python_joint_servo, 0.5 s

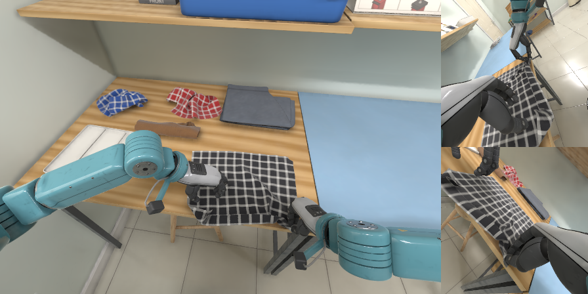R joints 70 52 -104 136 13 -73 86, 370 -152 806, 0 0 -100, 97 23 0, 0, tips 16 41 123, 21 56 125, 5 57 125. L joints 44 41 -54 124 53 -68 1, 396 84 854, 1 0 -100, -44 90 0, 41, tips 15 -19 124, 21 -75 125, 4 -75 125. Torso joints 279. Base. Head 9 49. Camera 156 12 1331, 65 10 -75, 15 -99 0
right.servo_j([1.224, 0.908, -1.820, 2.377, 0.231, -1.280, 1.504])
right.gripper.move(0.000)
right.move_thumb(0.016, 0.041, 0.123)
right.move_index(0.021, 0.056, 0.125)
right.move_middle(0.005, 0.057, 0.125)
left.servo_j([0.768, 0.722, -0.943, 2.172, 0.934, -1.193, 0.021])
left.gripper.move(0.041)
left.move_thumb(0.015, -0.019, 0.124)
left.move_index(0.021, -0.075, 0.125)
left.move_middle(0.004, -0.075, 0.125)
torso.move(0.279)
base.move(0.000, 0.000, 0.000)
head.move(0.151, 0.851)

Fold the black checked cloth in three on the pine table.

right.servo_j([1.244, 0.926, -1.823, 2.364, 0.251, -1.217, 1.448])
right.move_thumb(0.016, 0.045, 0.122)
right.move_index(0.021, 0.052, 0.124)
right.move_middle(0.005, 0.055, 0.124)
left.servo_j([0.973, 0.527, -0.946, 1.783, 1.109, -1.214, -0.225])
left.gripper.move(0.042)
left.move_index(0.021, -0.076, 0.125)
